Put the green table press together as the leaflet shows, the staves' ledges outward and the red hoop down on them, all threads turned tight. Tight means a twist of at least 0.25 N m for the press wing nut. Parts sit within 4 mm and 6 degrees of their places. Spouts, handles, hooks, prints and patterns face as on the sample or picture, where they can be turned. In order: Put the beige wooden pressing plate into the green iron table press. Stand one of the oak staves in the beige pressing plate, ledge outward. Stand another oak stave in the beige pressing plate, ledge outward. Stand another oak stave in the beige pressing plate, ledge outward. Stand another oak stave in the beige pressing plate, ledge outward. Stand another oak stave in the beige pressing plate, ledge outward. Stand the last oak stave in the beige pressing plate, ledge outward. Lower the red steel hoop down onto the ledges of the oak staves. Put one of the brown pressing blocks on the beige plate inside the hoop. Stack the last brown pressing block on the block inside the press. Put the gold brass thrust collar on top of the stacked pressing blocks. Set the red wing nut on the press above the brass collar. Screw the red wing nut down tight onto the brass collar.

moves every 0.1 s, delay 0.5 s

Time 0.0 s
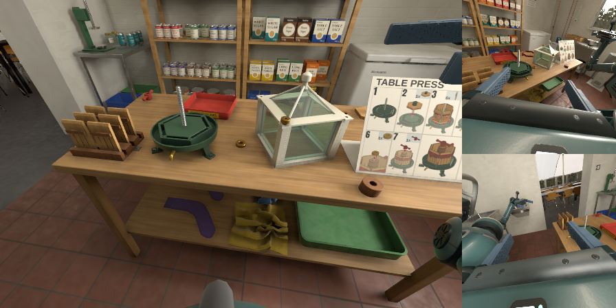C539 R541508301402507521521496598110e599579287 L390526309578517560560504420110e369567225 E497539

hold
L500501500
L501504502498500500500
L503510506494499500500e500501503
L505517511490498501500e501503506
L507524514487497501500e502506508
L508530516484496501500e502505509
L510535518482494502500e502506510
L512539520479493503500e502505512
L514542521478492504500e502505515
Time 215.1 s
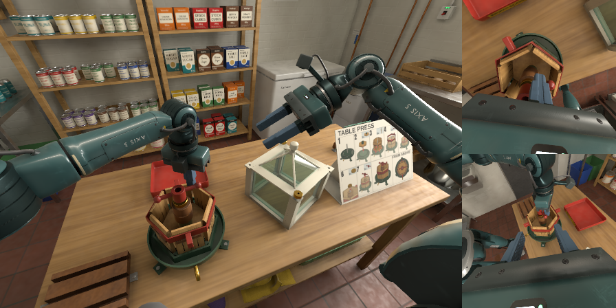C538 R515559342419558492491500600060e609561299 L473604345500600501596500471000e423547288 E480538

L455501503
L461500522
L472500536
L491500544
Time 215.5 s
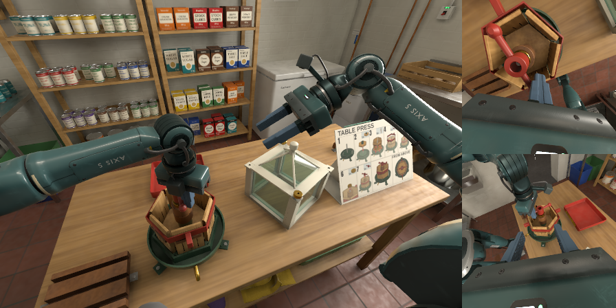C538 R515559342419557492491500600060e609561300 L470604328500600502596500471000e411548284 E480538

L506501545
L526500536
L540500524
L546500505
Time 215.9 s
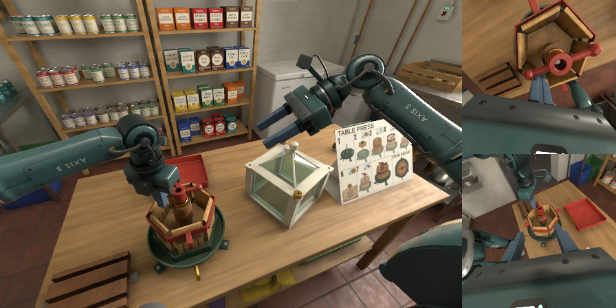C538 R515559342419558493491500600060e609561300 L453604332501600501596499471000e400548278 E480538

L544500489
L534501471
L521501459
L501501455
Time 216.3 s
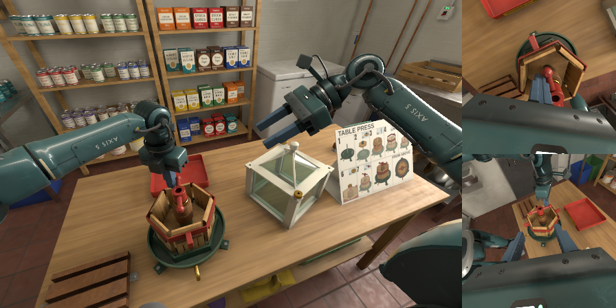C538 R515559342419558493491500600060e609561300 L459604348501600500596499471000e414547285 E480538

L487501457
L467501469
L457501484
L455501502
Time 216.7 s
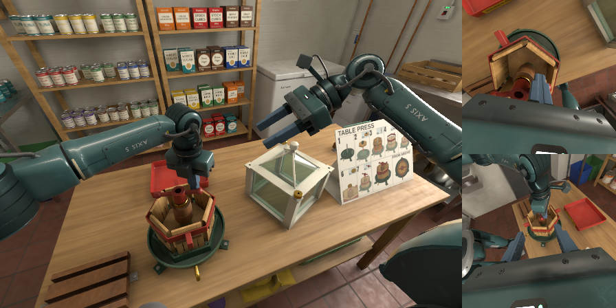C538 R515559342419558492491500600060e609561299 L474605341500600501596501471000e423548288 E480538

L459501519
L471501536
L487501544
L505501544
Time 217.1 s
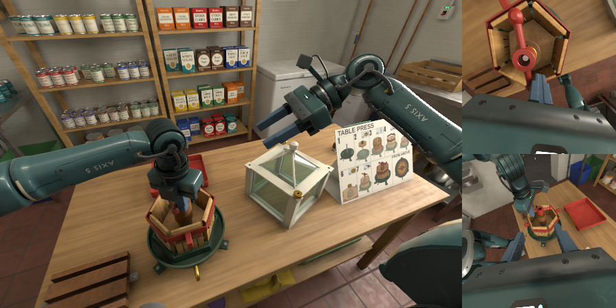C538 R515559342419558492491500600060e609561299 L466605327500600502596500471000e408549282 E480538

L520500539
L532500527
L535500514
L527500505
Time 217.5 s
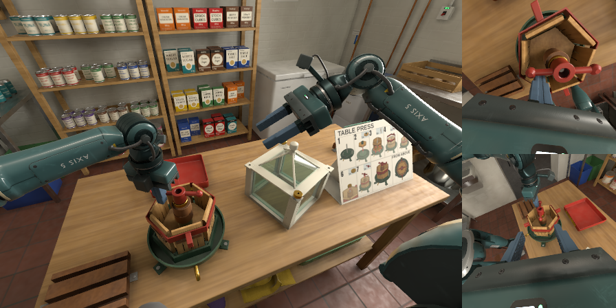C538 R515559342419558493491500600060e609561300 L453605336501600501596499470000e401548278 E480538

L520500499
L511500497
hold
hold
